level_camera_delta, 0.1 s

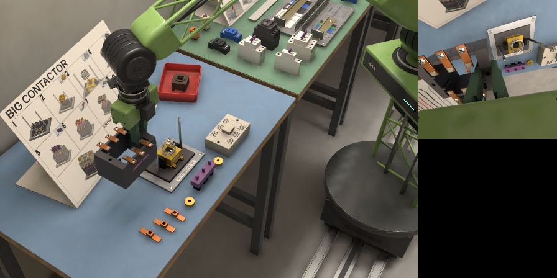R -158 857 839, 0 100 0, 53 0 85, 16. Base. Camera 1024, 1 71 70, 100 -1 0

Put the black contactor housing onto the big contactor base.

R525468533499500500484 B500500500
